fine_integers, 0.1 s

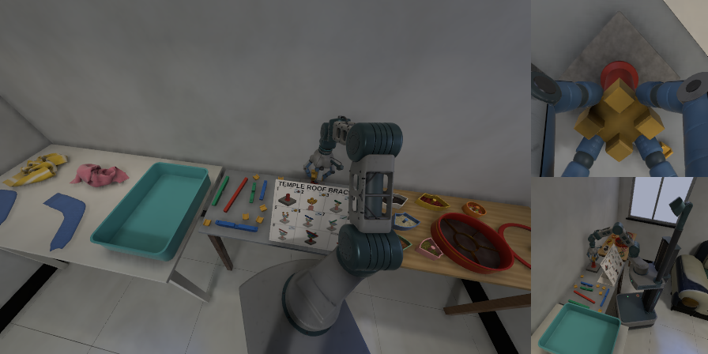R 540 -271 885, 0 1 -100, 43 90 1, 51, tips 0 -35 157, 34 0 157, 0 35 157, -35 0 157. Base. Head -15 48. Camera 16 142 1552, 65 -17 -74, -26 -97 0
54003,-27070,88546,6951,30615,92,5060,0,-3468,15672,3436,0,15695,0,3492,15685,-3519,0,15689,0,0,0,-2631,8365

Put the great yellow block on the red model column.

54011,-27058,87990,6937,30603,99,3562,0,-2446,15339,1825,0,15106,0,1825,15093,-1829,0,15089,14,0,3,-2623,8366
